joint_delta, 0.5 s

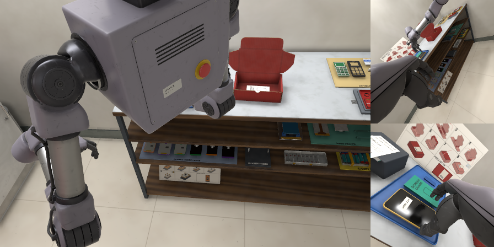R joints -6 0 87 -31 -59 59, 424 -346 73, 0 0 -100, 66 -75 0, 77, tips 15 0 124, 25 93 125, 5 93 125, -11 40 66, -27 38 59. L joints -22 20 129 59 -89 -66, 267 200 173, 1 -11 -99, -11 99 -11, 50, tips 15 -15 124, 23 -79 125, 5 -79 125, -11 -40 66, -27 -38 59. Torso joints 673. Base. Camera -496 321 987, 56 -42 -71, -67 -74 -9

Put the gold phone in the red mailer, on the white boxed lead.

R547481358443577568499t500500500i500499500m500499500r500500500l500500499 L500500500500500500501t500500500i500500500m500500500r500499500l500500500
